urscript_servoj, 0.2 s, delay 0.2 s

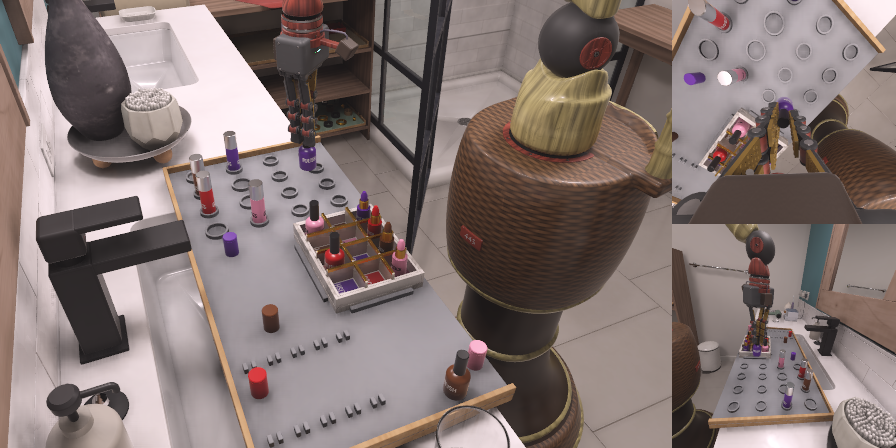R joints 21 0 30 103 -1 47 36, 477 -176 171, 0 -1 -100, -84 -54 1, 14. Torso joints 249. Base. Camera 874 585 648, -40 -67 -63, -86 52 0
servoj([0.3727, 0.0001, 0.5168, 1.8055, -0.0099, 0.8156, 0.6287])
rq_move(229)
set_torso([0.249])
set_base([0.000, 0.000, 0.0000])

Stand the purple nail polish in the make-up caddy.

servoj([0.1849, -0.0196, 0.4920, 1.7983, -0.0010, 0.8706, 0.5164])
rq_move(238)
set_base([0.000, 0.000, 0.0001])
